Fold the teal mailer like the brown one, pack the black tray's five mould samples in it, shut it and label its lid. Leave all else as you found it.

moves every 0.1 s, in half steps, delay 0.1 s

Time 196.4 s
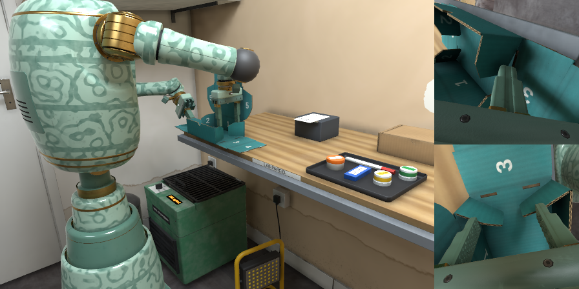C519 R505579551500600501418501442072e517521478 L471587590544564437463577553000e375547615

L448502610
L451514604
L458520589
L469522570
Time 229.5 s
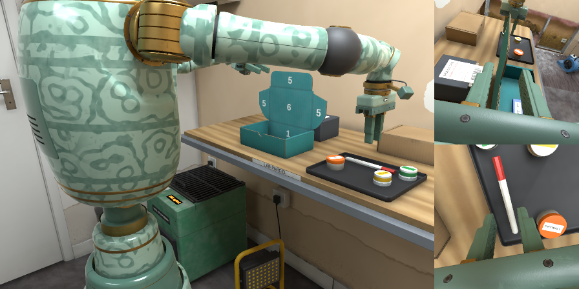C519 R601578466500600500419500442028e555512410 L542532559557526422419499441034e450521562

R496568505500498500500
R496564502
R496554502
R497532500
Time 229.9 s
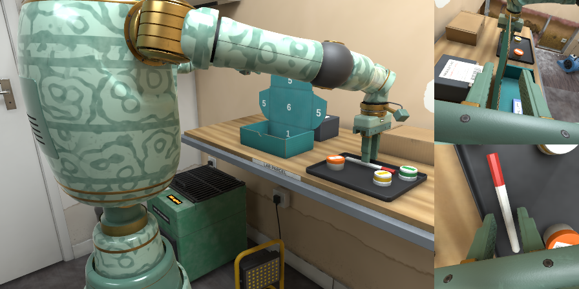C519 R601590466499600500419499441028e554517414 L542532559557526422419499441034e450521562

hold
hold
hold
R500498500
R500498500500498500481
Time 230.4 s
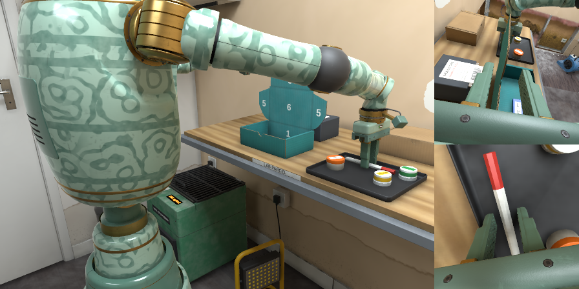C519 R601593467500600500419500441028e553519415 L542532559557526422419499441034e450521562

hold
hold
hold
R500478500
